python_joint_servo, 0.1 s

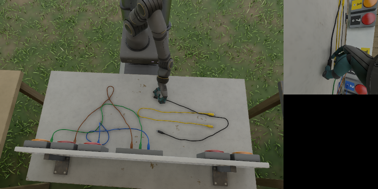R joints -43 19 -4 138 67 -37 -78, 413 132 2, 31 -53 -79, 86 51 0, 17, tips 14 19 91, 14 61 92, 6 37 61. Torso joints 495. Base. Camera 788 113 1120, -33 -6 -94, -7 100 -4
arm.servo_j([-0.744, 0.333, -0.067, 2.416, 1.168, -0.654, -1.364])
arm.gripper.move(0.017)
arm.move_thumb(0.014, 0.019, 0.091)
arm.move_index(0.014, 0.061, 0.092)
arm.move_middle(0.006, 0.037, 0.061)
torso.move(0.495)
base.move(0.000, 0.000, 0.000)

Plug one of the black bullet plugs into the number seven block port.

arm.servo_j([-0.762, 0.293, -0.060, 2.407, 1.291, -0.650, -1.458])
arm.gripper.move(0.016)
arm.move_thumb(0.013, 0.020, 0.091)
arm.move_index(0.014, 0.059, 0.092)
arm.move_middle(0.006, 0.037, 0.062)
